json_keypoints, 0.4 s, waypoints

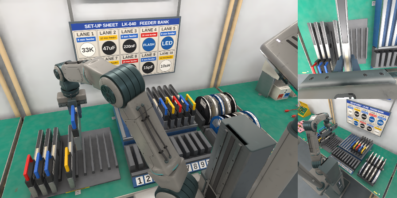R 331 -464 231, 0 -1 -100, -100 5 0, 22. Base. Camera 283 298 827, -30 -76 -58, -94 35 3
{"arm": {"points": [330.8, -462.6, 350.9, 352.2, -465.0, 231.0, 310.4, -462.9, 230.8]}, "base": [0.0, 0.0, 0.000]}

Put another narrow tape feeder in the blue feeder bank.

{"arm": {"points": [182.9, -502.6, 337.3, 193.3, -504.3, 217.3, 173.3, -503.2, 217.2]}}
